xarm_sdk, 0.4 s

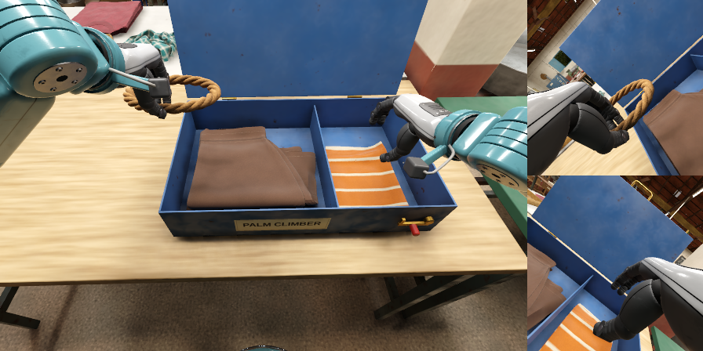R 498 -220 212, 36 13 -92, 93 8 37, 60, tips 15 9 124, 21 84 125, 4 84 125. L 500 169 283, 21 0 -98, -98 0 -21, 10, tips 16 -34 123, 20 -59 125, 4 -58 125. Base. Head 0 52. Camera 146 -1 548, 61 0 -79, 0 -100 0
right.set_servo_cartesian([497.5, -220.3, 211.9, 158.1, -5.5, 97.0])
right.set_gripper_position(533)
right.move_thumb(15.0, 9.1, 124.1)
right.move_index(21.1, 84.1, 125.2)
right.move_middle(4.1, 84.5, 125.4)
left.set_servo_cartesian([499.8, 168.9, 282.6, -168.2, 0.0, -89.9])
left.set_gripper_position(89)
left.move_thumb(16.3, -33.7, 123.3)
left.move_index(20.5, -59.1, 124.9)
left.move_middle(3.7, -58.4, 124.6)
base.move(0.0, 0.0, 0.0)
head.move(0.0, 52.1)

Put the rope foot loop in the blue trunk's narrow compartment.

right.set_servo_cartesian([497.9, -219.7, 211.7, 158.2, -5.5, 97.0])
right.set_gripper_position(534)
right.move_thumb(15.0, 9.1, 124.2)
right.move_middle(4.2, 84.7, 125.4)
left.set_servo_cartesian([500.3, 169.4, 282.7, -168.0, -0.1, -89.9])
left.set_gripper_position(5)
left.move_thumb(17.3, -50.7, 117.3)
left.move_index(20.0, -44.9, 119.1)
left.move_middle(4.7, -50.5, 120.8)
base.move(-9.0, -112.2, -0.1)
